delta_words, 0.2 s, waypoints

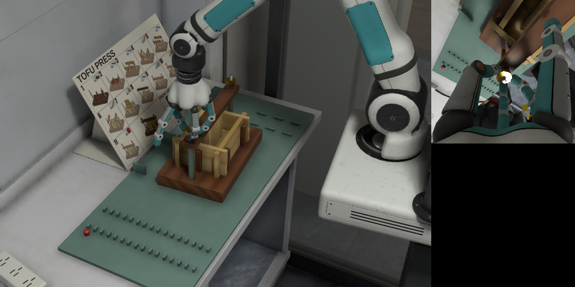R -60 981 1331, 0 100 0, 79 0 -62, 25, tips 0 -19 146, 96 -31 142, 13 18 146, -11 17 147, -89 -29 145. Base. Camera 1960, 0 61 79, 100 0 0

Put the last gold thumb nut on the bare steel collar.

R left 1 cw 21 close 15t500511494i500500500m491491494r507490494l500500500 B500499500
